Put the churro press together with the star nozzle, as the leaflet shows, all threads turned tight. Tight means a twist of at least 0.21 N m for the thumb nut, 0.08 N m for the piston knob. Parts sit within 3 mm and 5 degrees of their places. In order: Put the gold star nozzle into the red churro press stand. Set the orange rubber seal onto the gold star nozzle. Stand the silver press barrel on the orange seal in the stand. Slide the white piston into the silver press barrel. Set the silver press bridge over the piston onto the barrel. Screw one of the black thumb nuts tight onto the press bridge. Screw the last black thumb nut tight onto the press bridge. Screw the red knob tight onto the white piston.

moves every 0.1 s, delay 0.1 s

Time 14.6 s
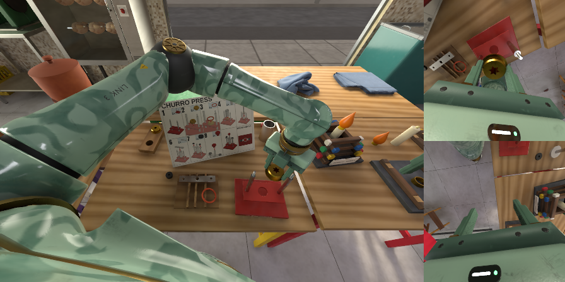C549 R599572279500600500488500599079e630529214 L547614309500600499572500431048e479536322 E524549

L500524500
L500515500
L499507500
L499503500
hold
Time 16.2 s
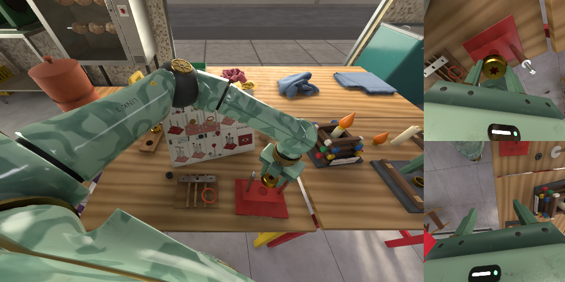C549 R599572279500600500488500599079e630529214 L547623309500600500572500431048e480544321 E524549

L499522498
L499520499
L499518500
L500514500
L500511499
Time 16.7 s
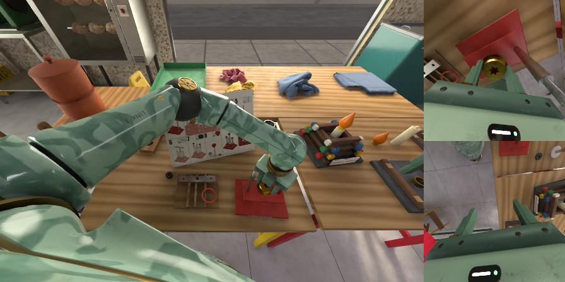C549 R599572279500600500488500599079e630529214 L547635309500600499572500431048e481551320 E524549

L500509500
L499507499
L499506499
L499506500
L500507500
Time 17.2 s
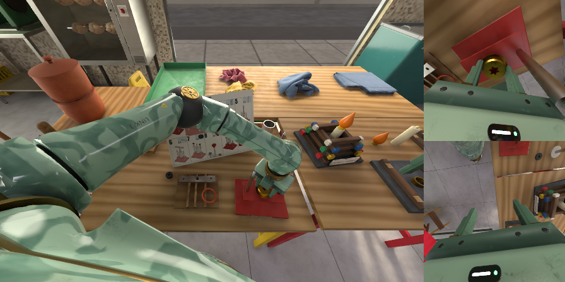C549 R599572279500600500488500599079e630529214 L547640308500600500572499431048e481555319 E524549

L500506500
L500504499
L499503500
hold
hold
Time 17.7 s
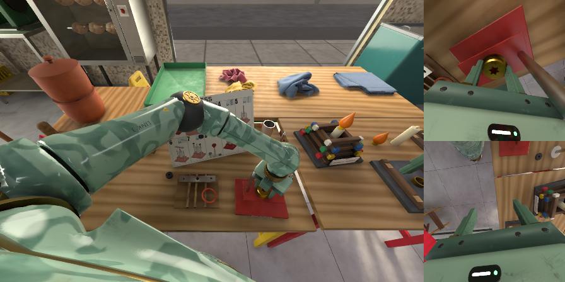C549 R599572279500600500488500599079e631529214 L547642309500600500572499431048e482556318 E524549

hold
L499504499500500500514
hold
hold
L498503501
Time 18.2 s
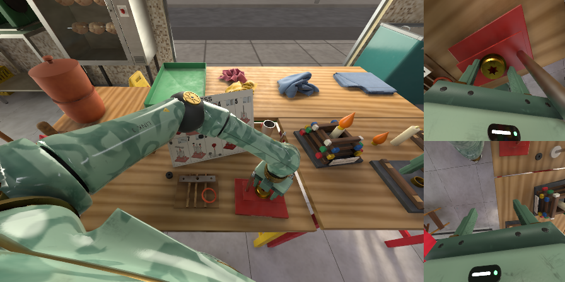C549 R599572279500600500488500599079e630529215 L547642308500600500572500431062e482556318 E524549

L498495501500501500500
L499481501500502500500
L500463500500508500500e497473508
L500451499500519500500
L500444499500527500500
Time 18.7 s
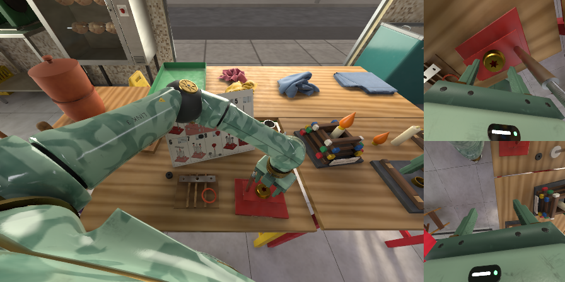C549 R599571278500600500488500599079e630529214 L547629308500600500562500422062e480547321 E524549

L500442500500531500500
L495443500500531501500
L489445499499531501500
L477455499499531501460
L461472499500531501460
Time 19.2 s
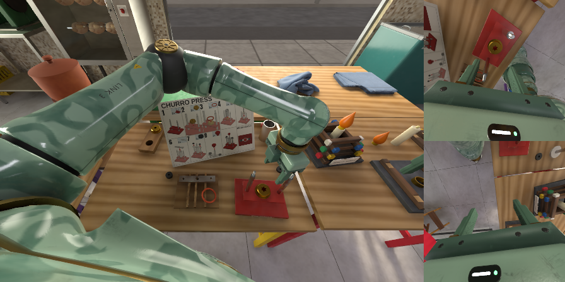C549 R599571279500600500488500599079e630529214 L542601308501600500512500401048e472532325 E524549

L449492499500531501470
L446509499499531500500
L447522499499531501500
L450530498500531501500
L453534498500531501500
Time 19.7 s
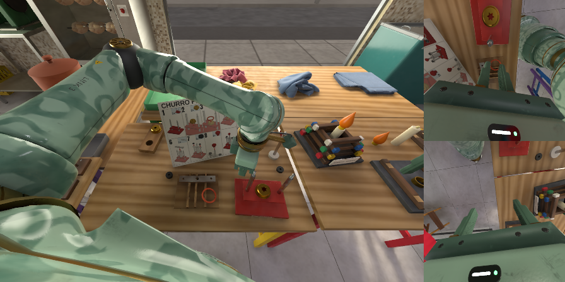C549 R599571278500600500488500599079e630529214 L514608308501600501452501412018e448538331 E524549

L456537498500530501500
L459539499500530501500
L461542499500530501500
L465544499500530501500
L470546499500530500500
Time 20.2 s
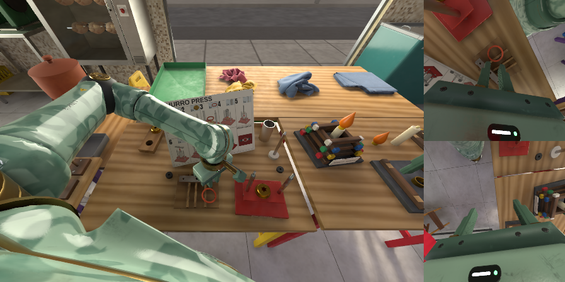C549 R599571279500600500488500599079e630529214 L495628307500600500416500445018e428555328 E524549

L477545499500525500500
L486541499500517500500
L494533499500509500500
L498524500
L499515500
